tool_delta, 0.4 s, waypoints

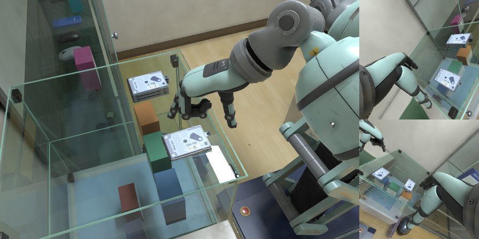R 104 268 665, 0 100 0, -95 0 -33, 96, tips 15 -12 123, 21 106 124, 4 106 125, -13 107 122. L 25 380 333, -7 99 -8, 98 5 -18, 67, tips 15 9 124, 16 -102 125, 6 -44 74, -10 -40 66. Camera 539, -3 75 66, 100 4 0

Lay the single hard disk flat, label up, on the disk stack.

R500500500 L543478543508493551499t500498500i500501500m500500500r500500500
